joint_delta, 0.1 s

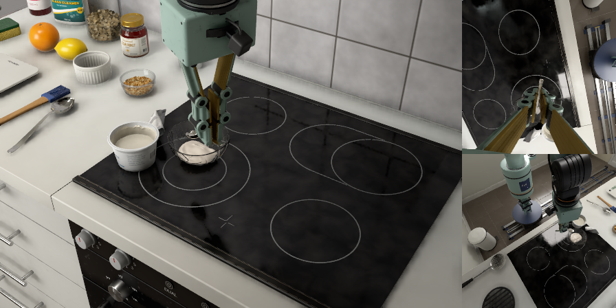R joints 12 37 97 7 44 97, 831 -136 1051, 6 7 -100, -92 40 -3, 7. Torso joints 164. Camera 201 -635 1606, 65 47 -60, 58 -81 -1

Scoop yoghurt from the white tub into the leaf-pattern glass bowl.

R429500488356530564493
